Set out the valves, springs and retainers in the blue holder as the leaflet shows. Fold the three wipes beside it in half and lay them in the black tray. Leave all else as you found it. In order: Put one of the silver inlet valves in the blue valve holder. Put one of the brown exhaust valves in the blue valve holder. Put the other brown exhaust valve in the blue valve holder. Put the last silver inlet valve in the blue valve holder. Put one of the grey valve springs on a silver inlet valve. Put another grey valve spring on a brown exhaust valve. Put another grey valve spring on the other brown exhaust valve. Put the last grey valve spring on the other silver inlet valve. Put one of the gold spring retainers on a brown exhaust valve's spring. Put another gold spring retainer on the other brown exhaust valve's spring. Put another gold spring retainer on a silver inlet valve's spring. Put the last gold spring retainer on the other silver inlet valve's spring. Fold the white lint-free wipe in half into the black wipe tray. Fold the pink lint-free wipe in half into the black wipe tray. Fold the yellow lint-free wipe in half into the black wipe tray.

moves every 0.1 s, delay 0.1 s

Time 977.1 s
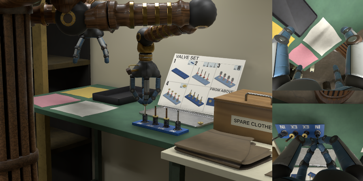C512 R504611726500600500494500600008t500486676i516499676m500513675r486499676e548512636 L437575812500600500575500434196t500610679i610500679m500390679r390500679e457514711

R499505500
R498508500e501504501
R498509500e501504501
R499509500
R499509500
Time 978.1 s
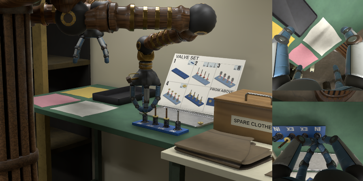C512 R505620726500600500494500600008t500486676i516499676m500513675r486499676e548518638 L437575812500600500575500434196t500610679i610500679m500390679r390500679e457514711

R498503499
R498503500
hold
hold
hold
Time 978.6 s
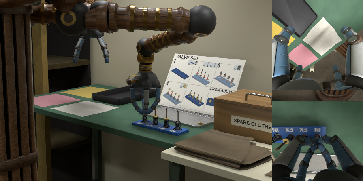C512 R504622726500600500494500600008t500486676i516499676m500513675r486499676e548519638 L437575812500600500575500434196t500610679i610500679m500390679r390500679e457514711

Rr504501498
Rt500496501i501501499m500503501r498501499
Rt500490503i508501502m500510503r491501502
Rt500487503i512501503m500514504r486501503
Rr488500503
Ri506500501
hold
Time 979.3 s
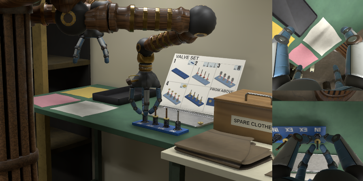C512 R504622726500600500494500600032t500473679i526500679m500525679r475500679e548519638 L437575812500600500575500434196t500610679i610500679m500390679r390500679e457514711

hold
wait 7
R499495500t500501500i499500500m500498500r502500500
R499489500t500504499i495500498m500494498r506500498
R498481499t500501500i499500500m500499500r501500500e500487498 Le500501502
R498475499e500484496
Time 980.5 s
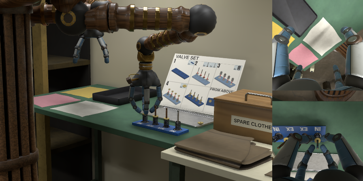C512 R505619726500600500494500600030t500474678i525500678m500524678r475500678e548516637 L437575812500600500575500434196t500610679i610500679m500390679r390500679e457514711

R499472500i501500501e499482498
R501473500
R509478500
R518484500
R529492499
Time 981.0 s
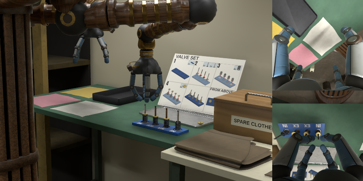C512 R506606726500600500494500600033t500473679i526500679m500526679r474500679e548508635 L437575812500600500575500434196t500610679i610500679m500390679r390500679e457514711

R538497499
R541499499e498499487
R542500499e498498490
R541500499
R539502499
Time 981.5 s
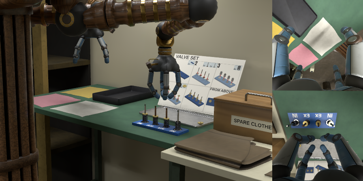C512 R530604725499600500494500600033t500473679i526500679m500526679r474500679e546507626 L437575812500600500575500434196t500610679i610500679m500390679r390500679e457515711

R535506499
R531510499
R527513499e501507500
R525516499
R525517499
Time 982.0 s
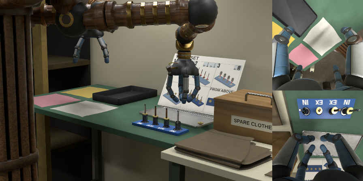C512 R547609724499600500494500600033t500473679i526500679m500526679r474500679e546510624 L437575812500600500575500434196t500610679i610500679m500390679r390500679e457515711

R525517499
R524516500
R521516500
R516515499
R509515499e501508506
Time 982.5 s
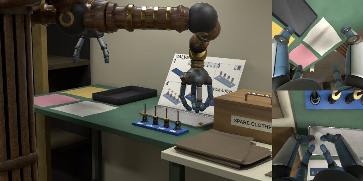C512 R563620724499600500494500600033t500473679i526500679m500526679r474500679e547519626 L437575812500600500575500434196t500610679i610500679m500390679r390500679e457514711

R504515500
R501514500
R500512499
R499509500
R498504500
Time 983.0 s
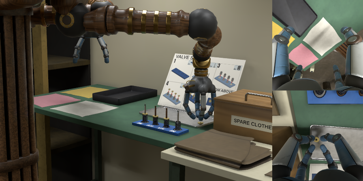C512 R565628724500600500494500600033t500473679i526500679m500526679r474500679e547522627 L437575812500600500575500434196t500610679i610500679m500390679r390500679e457515711

hold
hold
hold
R499499500
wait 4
R498500500
R498502500
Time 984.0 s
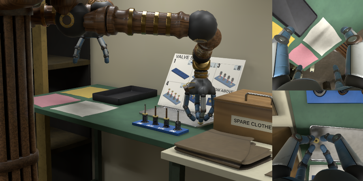C512 R565630724500600500494500600033t500473679i526500679m500526679r474500679e547523627 L437575812500600500575500434196t500610679i610500679m500390679r390500679e457515711

R499504500
R499504500
R499504500
R499503500
R498503500
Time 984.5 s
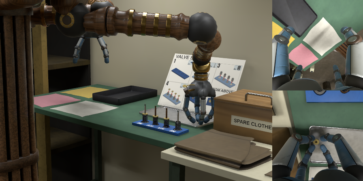C512 R565632724500600500494500600033t500473679i526500679m500526679r474500679e547525628 L437575812500600500575500434196t500610679i610500679m500390679r390500679e457515711

R498503499
hold
hold
Ri499500500m500499500r501500500
R500501499t500503499i495500498m500494498r506500498
Rt500505498i491500496m500490496r510500496
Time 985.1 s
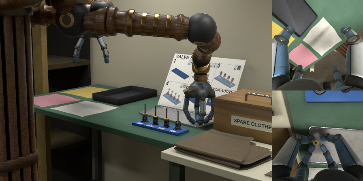C512 R565633724500600500494500600030t500475678i525500678m500524678r475500679e547526628 L437575812500600500575500434196t500610679i610500679m500390679r390500679e457515711

R499500499t500505498
Rm500496498r504500498
R499499499t500501500i498500500m500499500r501500500
Rr501500499
hold
Ri498500499r502500499
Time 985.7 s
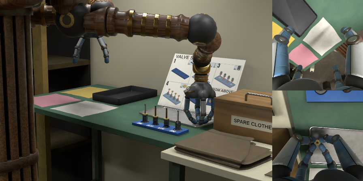C512 R565633723500600500494500600021t500478677i520500677m500519677r480500677e547526628 L437575812500600500575500434196t500610679i610500679m500390679r390500679e457515711

hold
R499499500
hold
R500499499
hold
R500499499
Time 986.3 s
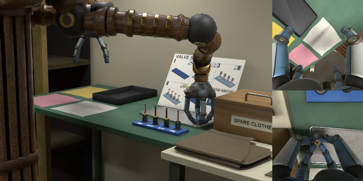C512 R565633723500600500494500600021t500479677i520500677m500519677r480500677e547526627 L437575812500600500575500434196t500610679i610500679m500390679r390500679e457515711

Ri497500499m500498499r503500499
R500499499t500501499i496500498m500497498r504500498
Rt500502499i495500498m500496498
R500499499r504500498
hold
Ri496499497
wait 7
Rt500501500i497500499m500496498
R499498499
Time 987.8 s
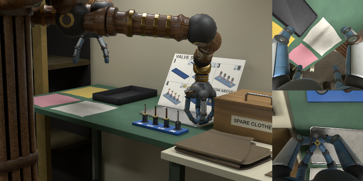C512 R566633723500600500494500600020t500479677i519500676m500519676r480500677e547526627 L437575812500600500575500434196t500610679i610500679m500390679r390500679e457515711

R499497499
R499496500
R499495500t500500499i499501500m500498499r502501499
R498494500i499500501m500500501r501500501
R498494500t500501500i499500500r500500501
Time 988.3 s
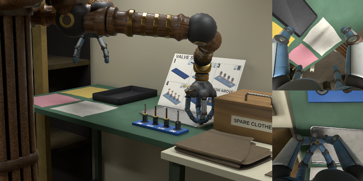C512 R566632723500600500494500600016t500480676i518501676m500516675r483501675e547525627 L437575812500600500575500434196t500610679i610500679m500390679r390500679e457515711

R498494500m500499500r501499500
R498495500t500500503i501500503m500501503r499500503
R499496500t500501502m500500502r500500502
Rt500502501i500500502m500499502r501500502
Rt500505500i496500500m500496500r504500500
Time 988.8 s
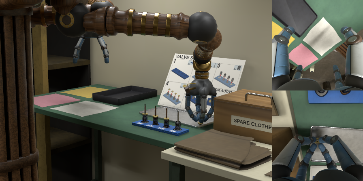C512 R566630723500600500494500600017t500481679i519500679m500517678r482500679e547524627 L437575812500600500575500434196t500610679i610500679m500390679r390500679e457515711

Ri495500500m500496500r505500500
Rt500504500i495500500m500495500r505500500
Rt500504500i495500500m500495500r505500500
Rt500504500i494500500m500495500r505500500
Rt500505500i494500499m500494499r506500499
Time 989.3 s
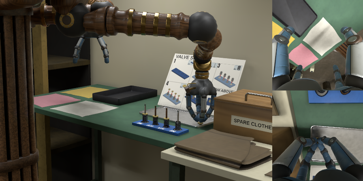C512 R566630723500600500494500600006t500486679i514500679m500513679r487500679e547524627 L437575812500600500575500434196t500610679i610500679m500390679r390500679e457515711

Rt500505500i493500499m500494499r506500499
Rt500506499
Rt500505497i492500496m500492496r508500496
Rt500506497i490500495m500490495r510500495
R498498500t500503497i494500496m500494496r507500496
R498497500t500493500i504500498m500504498r496500498
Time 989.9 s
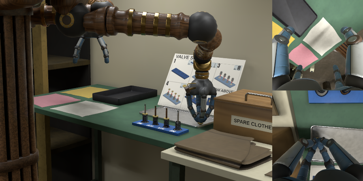C512 R566630723500600500494500600003t500489680i511500681m500511681r489500681e547524627 L437575812500600500575500434196t500610679i610500679m500390679r390500679e457515711

R498497500t500488499i514500499m500518501r486500499
R498498501t500486499i518500501m500515499r481500501
R498498501i512500500r488500500
R497498501
R497499501
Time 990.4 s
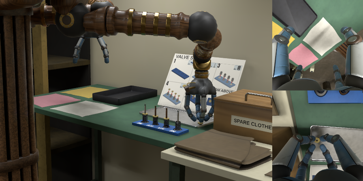C512 R565629723500600500494500600031t500475679i526500680m500525679r474500680e547524627 L437575812500600500575500434196t500610679i610500679m500390679r390500679e457515711

hold
hold
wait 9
R499500499i499500499m500499499r501500499
R499502499t500503499i494500498m500494498r506500498
R499504499t500502500i498500500m500498500r501500500
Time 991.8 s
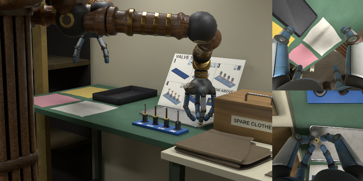C512 R565630723500600500494500600033t500474679i526500679m500526679r474500679e547525627 L437575812500600500575500434196t500610679i610500679m500390679r390500679e457515711

R498504499t500502499i497500499m500497499r503500499
R498504499t500500501i502500501m500501501r498500501
R498503500
R498502501
R497500501
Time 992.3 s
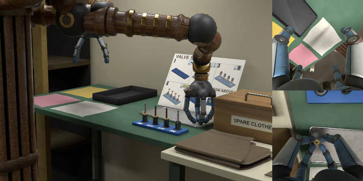C512 R565632723500600500494500600029t500475679i524500679m500524679r476500679e547526627 L437575812500600500575500434196t500610679i610500679m500390679r390500679e457515711

R496499501
R496499502
R496499502
R497499502
hold
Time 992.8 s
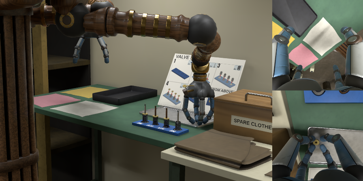C512 R564633724500600500494500600029t500475679i525500679m500524679r475500679e547527628 L437575812500600500575500434196t500610679i610500679m500390679r390500679e457515711

R500498499
R501498497
R501498497
hold
hold
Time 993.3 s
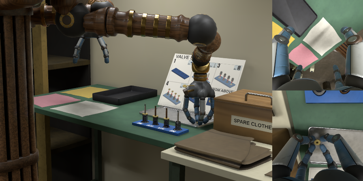C512 R565632724500600500494500600029t500475679i525500679m500524679r475500679e547527627 L437575812500600500575500434196t500610679i610500679m500390679r390500679e457515711

R499499500
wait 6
R499500500
hold
R498501500
hold
hold
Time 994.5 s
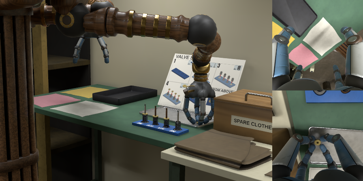C512 R565633724500600500494500600029t500475679i525500679m500524679r475500679e547527627 L437575812500600500575500434196t500610679i610500679m500390679r390500679e457515711

Rm500501500
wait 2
Rt500505500i495500500m500495500r505500500
hold
Rt500505500i495500500r505500500
Rt500505500i495500500m500495500r505500500
R499501499t500500499i495500500m501500500r501500500
Rt500503498i496500498m500496498r504500498
Rt500506496i492500495m500491495r509500495
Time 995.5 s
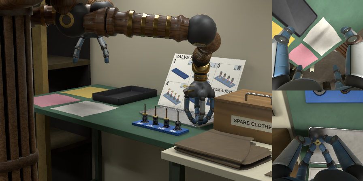C512 R564633724500600500494500600021t500480679i519500680m500521680r479500680e547527627 L437575812500600500575500434196t500610679i610500679m500390679r390500679e457515711

Rt500507497i492500495m500490495r511500495
Rr509500495
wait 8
R499499500
R499497500
R499495500
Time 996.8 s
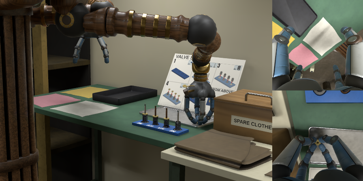C512 R565632724500600500494500600015t500483678i517500678m500518678r483500677e547527627 L437575812500600500575500434196t500610679i610500679m500390679r390500679e457515711

R498495499t500503498i495500497m499495497r503500499e501495504
R498494500t500501500i496500498m500497499r503500499e501495504
R499492500t500501500m500497499r504500499e500499500
R499488500i496500498r505500498e500498500
R499484500t500501499e500495500
